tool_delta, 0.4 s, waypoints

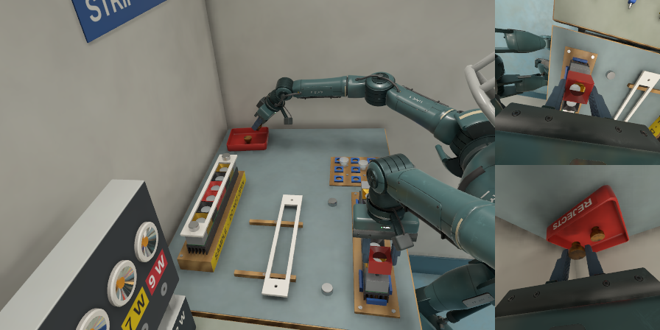R -43 649 1231, -52 78 36, -55 2 -84, 28. L 194 593 503, -1 100 1, -98 -1 22, 42. Base. Camera 715, -7 56 83, 99 12 0

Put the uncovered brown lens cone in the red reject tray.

R516507534498493499494 L500500500500500500490 B500500500
